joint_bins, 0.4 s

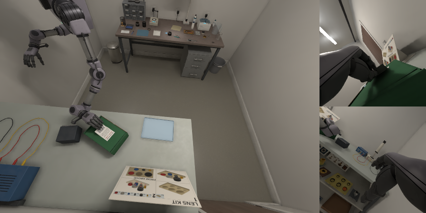R joints -20 24 125 69 -50 -49, 392 -187 174, 32 39 -87, 55 67 50, 92, tips 15 -7 124, 25 100 126, 5 100 125, -16 100 122, -39 98 105. L joints 2 20 52 -66 -92 121, 302 637 110, -24 77 -59, 14 -57 -81, 0, tips 15 -42 124, 21 -53 125, 5 -53 125, -11 -49 121, -29 -50 110. Torso joints 739. Base. Camera 233 1111 938, -40 -33 -86, -72 69 7

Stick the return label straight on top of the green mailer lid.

128 128 128 128 128 128 244 128 128 128 128 128 128 128 128 128 128 128 128 128 128 128 122 132 144 143 129 122 0 128 131 129 128 125 129 128 128 128 128 128 128 128 128 128 128 128 128 128
